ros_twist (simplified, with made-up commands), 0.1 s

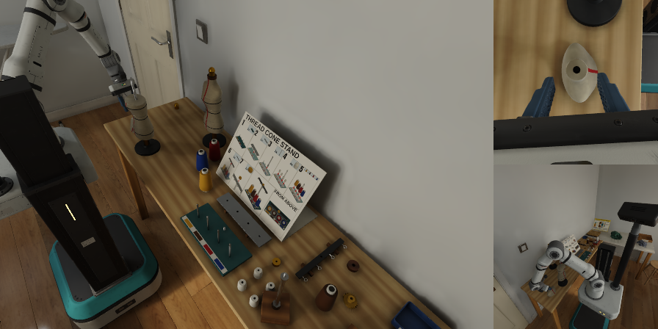R 225 -410 115, -49 -6 -87, -11 99 0, 54. Base. Camera -1047 -66 919, 55 -47 -69, -61 -79 5

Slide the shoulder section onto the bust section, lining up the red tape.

twist: {linear: {x: -0.043, y: 0.001, z: -0.063}, angular: {x: 0.00, y: 0.00, z: 0.00}}
gripper: {position: 0.054}
cmd_vel: {linear: {x: 0.000, y: 0.000}, angular: {z: 0.00}}
